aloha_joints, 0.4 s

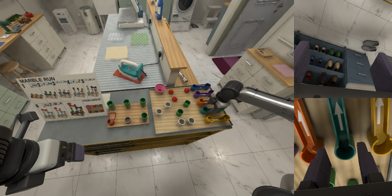R joints 46 88 -63 112 82 -75 126, 377 -507 98, 0 0 -100, -98 20 0, 42. L joints 107 55 -79 142 116 -97 89, 300 205 339, 0 0 -100, 0 -100 0, 94. Torso joints 401. Base. Head -18 57. Camera 226 -21 657, 51 -17 -84, -31 -95 0
[1.873, 0.968, -1.378, 2.471, 2.027, -1.702, 1.551, 1.00, 0.810, 1.537, -1.108, 1.951, 1.434, -1.301, 2.199, 0.45, 0.401, 0.000, 0.000, 0.000, -0.313, 1.003]

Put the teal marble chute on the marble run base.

[1.873, 0.968, -1.378, 2.471, 2.027, -1.702, 1.551, 1.00, 0.784, 1.556, -1.125, 1.905, 1.443, -1.251, 2.139, 0.45, 0.401, 0.000, 0.000, 0.000, -0.313, 1.003]
